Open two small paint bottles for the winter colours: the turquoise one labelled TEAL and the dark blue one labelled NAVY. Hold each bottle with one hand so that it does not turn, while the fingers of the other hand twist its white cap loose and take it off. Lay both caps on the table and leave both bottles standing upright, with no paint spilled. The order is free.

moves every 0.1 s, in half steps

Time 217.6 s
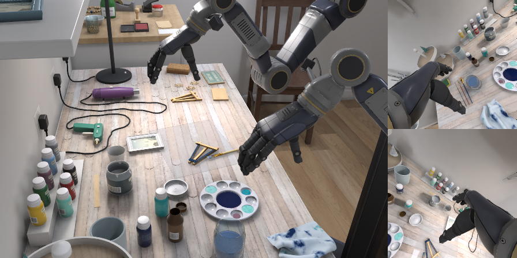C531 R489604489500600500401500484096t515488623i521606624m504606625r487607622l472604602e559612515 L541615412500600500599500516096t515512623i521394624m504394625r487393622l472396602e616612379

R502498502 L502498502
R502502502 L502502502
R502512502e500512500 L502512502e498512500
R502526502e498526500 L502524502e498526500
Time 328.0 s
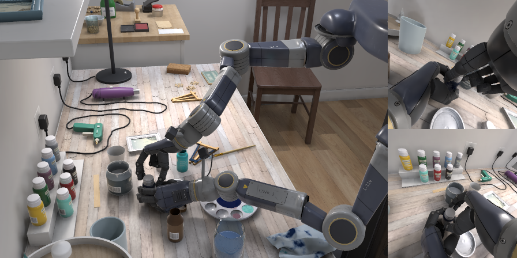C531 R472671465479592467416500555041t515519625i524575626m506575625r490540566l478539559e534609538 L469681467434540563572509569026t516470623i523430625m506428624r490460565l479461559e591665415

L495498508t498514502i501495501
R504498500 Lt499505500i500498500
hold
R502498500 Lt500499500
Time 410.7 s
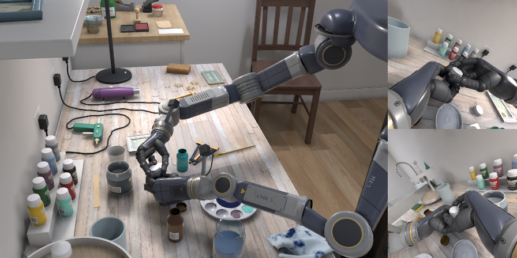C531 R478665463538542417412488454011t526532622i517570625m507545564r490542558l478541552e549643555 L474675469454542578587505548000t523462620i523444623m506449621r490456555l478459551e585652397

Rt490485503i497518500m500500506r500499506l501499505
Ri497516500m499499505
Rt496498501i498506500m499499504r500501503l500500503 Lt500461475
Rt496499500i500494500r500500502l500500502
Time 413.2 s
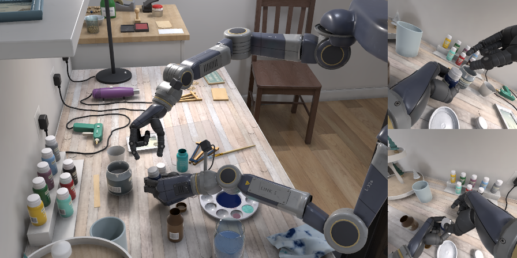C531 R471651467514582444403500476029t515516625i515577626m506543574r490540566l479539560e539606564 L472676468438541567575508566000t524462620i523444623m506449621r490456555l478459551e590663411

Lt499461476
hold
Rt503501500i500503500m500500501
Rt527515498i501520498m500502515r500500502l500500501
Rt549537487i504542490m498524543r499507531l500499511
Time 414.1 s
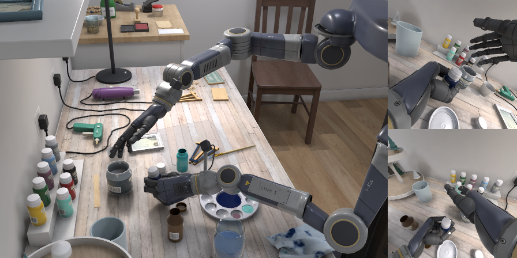C531 R471651467514582444403500476033t566597578i526641600m504648608r483631610l462604600e539606564 L472676468438541567575508566000t523462620i523444623m506449621r490456555l478459551e590663411

Rt492509494i501496503m500504496r500513492l495526487
Rt499496506i498463520m500481513r500494504l499507494
Rt498483517i495417508m500425519r503453519l502485509
Rt487474522i495410467m501396481r506411495l511441509
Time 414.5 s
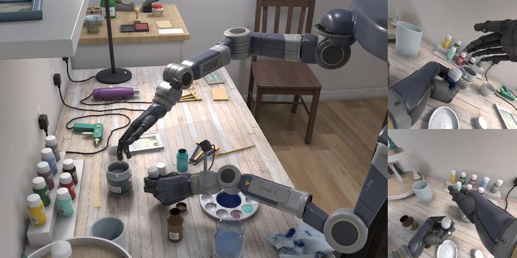C531 R471651467514582444403500476000t559591587i523578617m504600626r485609619l461608598e539606564 L472676468438541567575508566000t523462620i523444623m506449621r490456555l478459551e590663411

Rt476471521i497442448m501418445r506413456l517421478
Rt480481510i499483457m501464446r502449442l514442454
Rt487489504r501487461l509478459
Rt496496500i500500494m500500493r501499487l503500480
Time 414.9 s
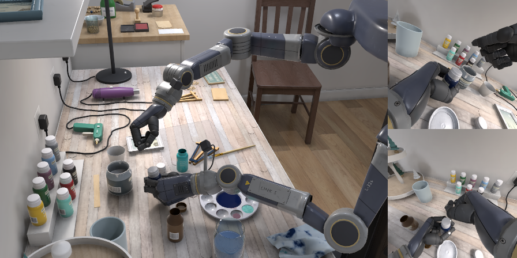C531 R471651467514582444403500476000t536567602i521541565m505540568r490537564l478536559e539606564 L472676468438541567575508566000t523462620i523444623m506449621r490456555l478459551e590663411

Rt499497501m500501495r500501494
Rt499498501r500501495l500501496 L500504498498500504500
Rt499499500r500501497 L498514498489500513500
L500524500486500515500
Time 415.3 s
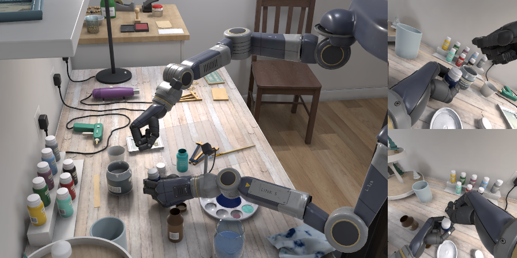C531 R471651467514582444403500476000t535565603i521541564m505541564r490537559l478537554e539606564 L471677468436541565575513565000t524462620i523444623m506449621r490456555l478459551e592664413

L502526502
L502520500
L502514498
L502508498
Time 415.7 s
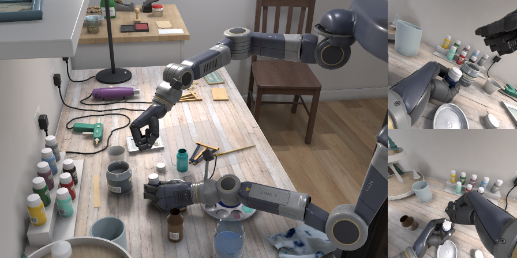C531 R471651467514582444403500476000t535565602i521542564m505541564r490538559l478537554e539606564 L471682468435541564574517565000t524462620i523444623m506449621r490456555l478459551e594666417

L502502500
Lt498477489i498512495m499508494
Lt500498500i500501500m500501500
Lt500501500i500499500m500499500
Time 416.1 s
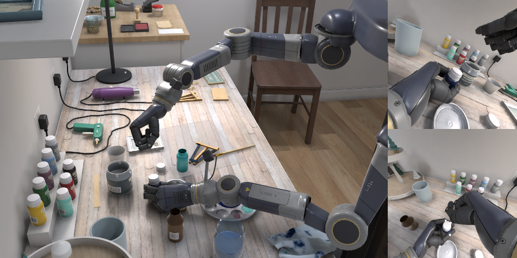C531 R471651467514582444403500476000t535565602i521542564m505541564r490538559l478537554e539606564 L471683468435541564574517565004t524464621i524443623m507448622r490456555l478459551e594667417

Lt500502500i500498500m500498500
Lt500502499i500497500m500497499
Lt498507501i500492501m500489501r500501502l500501501
Lt495517503i500485502m500477502r500501504l500501503
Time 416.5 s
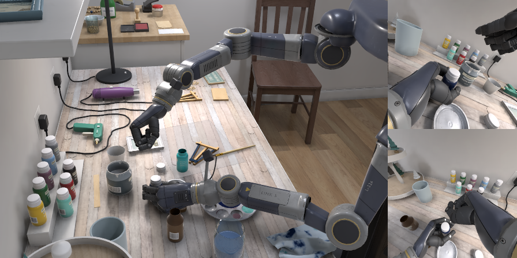C531 R471651467514582444403500476000t535565602i521542564m505541564r490538559l478537554e539606564 L471683468435541564574517565016t523469621i524437624m507440622r490457556l478459551e594667417

Lt494515503i500487502m500481503l501502506
Lt494510502i500491501r500502506
Li500496500r500500504
Lm500499501r500499503l500500503
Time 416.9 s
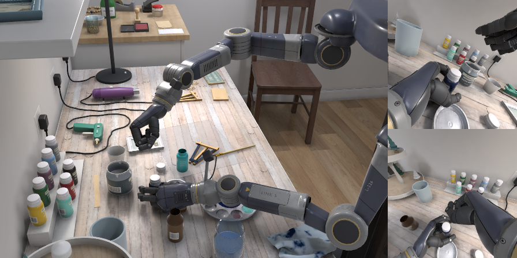C531 R471651467514582444403500476000t535565602i521542564m505541564r490538559l478537554e539606564 L471683468435541564574517565042t516482624i524425625m507425625r490459562l479461557e594667417

Lt499501500i500499500r500500502l500500502
L507496495i500499500l500500502
L514494483504498496500
L518492476509498493500r500501501
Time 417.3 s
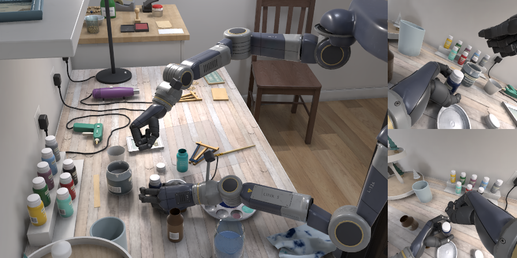C531 R471651467514582444403500476000t535565602i521542564m505541564r490538559l478537554e539606564 L472682466435541564574516565044t516483624i524424625m507424626r490459564l478461559e595667416

L521492474509498491500r500501501
L518494480507498493500r500501501
L511498491r500500501
L504500498500500498500r500500501
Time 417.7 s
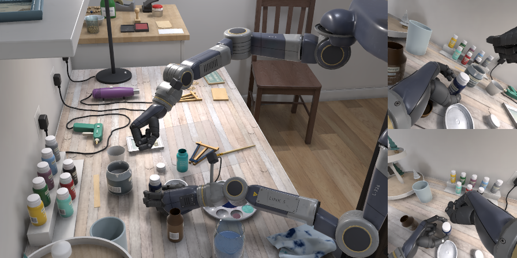C531 R471651467514582444403500476000t535565602i521542564m505541564r490538559l478537554e539606564 L476681462436541565574509567044t516483624i524424625m507424626r490460565l478461559e598667412

R502498500
hold
R507500495501498506500 L502498502500504500500
R514504481506492519500 L500498504500508500500
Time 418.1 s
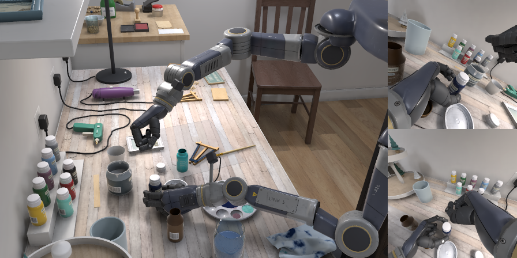C531 R471651467513582445403499475000t535565602i521542564m505541564r490538559l478537554e539606564 L476681463437541566575508566044t516483624i524424625m507424626r490460566l479461559e598666411

R519510474507486527500 L500498504500512502500
R521514472507484529500 L500498504500514502500
R520522476507486529500 L500498502500512500500t499493500i500507500m500506499
R518526480507486529500e497504492 Lt499490500i500510500
